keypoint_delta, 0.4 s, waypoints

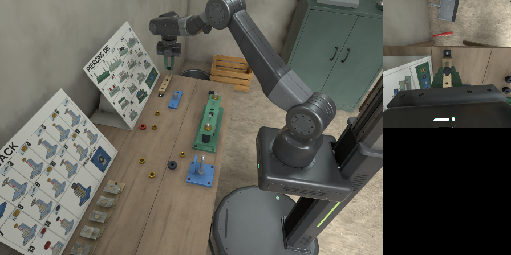R -69 703 1135, 0 100 0, 99 0 -11, 18. Base. Camera 775, 4 70 71, 100 -6 0

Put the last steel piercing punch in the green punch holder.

R527455454508500500491500502 B500500500
